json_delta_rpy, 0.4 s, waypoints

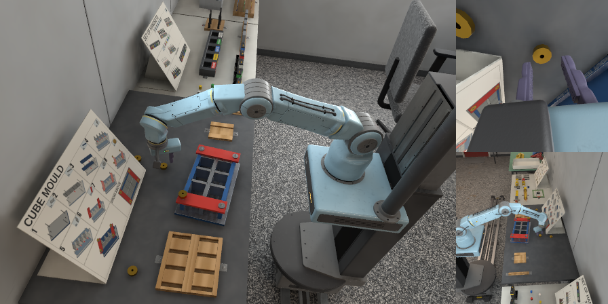R 744 80 43, 0 0 -100, -91 -41 0, 38. Base. Camera 511 857 928, -1 -70 -71, -99 -8 10

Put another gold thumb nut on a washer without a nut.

{"arm": {"position": {"x": 1.2, "y": -0.5, "z": -21.7}, "rotation": {"roll": -0.2, "pitch": -0.2, "yaw": -0.1}}}
